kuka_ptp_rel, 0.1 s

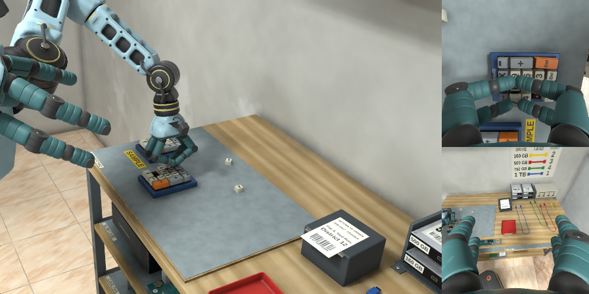R joints 77 36 -29 122 84 -84 112, 430 -33 464, 48 74 -48, 84 -55 -1, 112, tips 19 -66 131, 19 66 131, -19 66 131, -19 -66 131. L joints 57 136 -96 125 -74 44 -141, 189 511 53, 19 -10 -98, -48 -88 0, 0, tips 19 7 109, 19 -7 108, -19 -11 109, -19 11 109. Torso joints 715. Base. Camera 805 -400 705, -41 78 -48, 87 49 5

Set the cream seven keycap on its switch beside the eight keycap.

; hold
